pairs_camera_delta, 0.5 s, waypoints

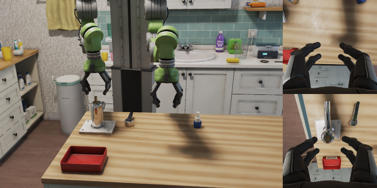R -201 -15 1278, 2 94 35, 99 1 -10, 64, tips 19 -40 146, 18 40 146, -18 39 147, -18 -39 146. L 99 34 1122, 2 93 36, 99 2 -10, 49, tips 18 33 147, 18 -33 147, -18 -33 147, -18 33 147. Base. Camera 633, -2 -93 -36

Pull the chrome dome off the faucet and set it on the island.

R: position x=-7 y=+61 z=+22 rotation rx=+0.1 ry=-0.1 rz=+0.6 grip=-12 thumb thumb_x=+0 thumb_y=+8 thumb_z=+0 index index_x=+0 index_y=-8 index_z=+0 middle middle_x=+0 middle_y=-8 middle_z=-1 ring ring_x=+0 ring_y=+8 ring_z=+0 | L: position x=+0 y=+0 z=+0 rotation rx=+0.0 ry=+0.0 rz=-0.1 grip=+1 thumb thumb_x=+0 thumb_y=+0 thumb_z=+0 index index_x=+0 index_y=-1 index_z=+0 middle middle_x=+0 middle_y=-1 middle_z=+0 ring ring_x=+0 ring_y=+1 ring_z=+0 | base forward=+0 left=+0 turn_left=+0.0
